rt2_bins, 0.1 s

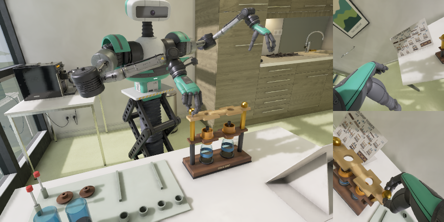R 471 -111 1030, -1 0 -100, 100 -9 -1, 19, tips 14 30 123, 24 64 125, 6 65 125, -10 43 56, -22 42 51. L 410 489 1205, 0 0 -100, -100 1 0, 96, tips 15 12 123, 21 -106 124, 4 -106 125, -13 -107 122, -28 -104 102. Base. Camera 952 -597 1309, -74 55 -38, 62 79 -5

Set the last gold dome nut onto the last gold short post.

0 128 128 126 128 128 128 242 128 128 128 128 128 128 128 128 128 128 128 128 128 128 128 128 128 128 128 128 128 0 128 128 128 128 128 128 128 128 128 128 128 128 128 128 128 128 128 128
